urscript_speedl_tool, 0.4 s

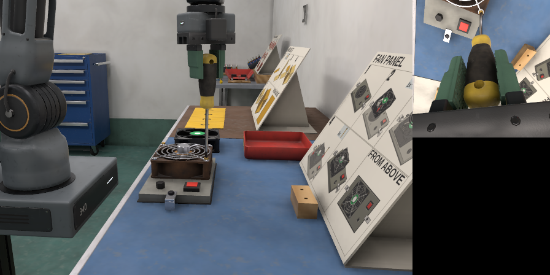R 1 58 722, 1 100 -1, 88 -1 47, 31. Base. Camera 288, 0 25 97, 100 -1 0

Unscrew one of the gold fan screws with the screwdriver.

speedl(in_tool([0.000, 0.000, -0.013, 0.00, 0.00, -0.21]), a=5)
rq_move(196)
set_base([0.000, 0.000, 0.000])
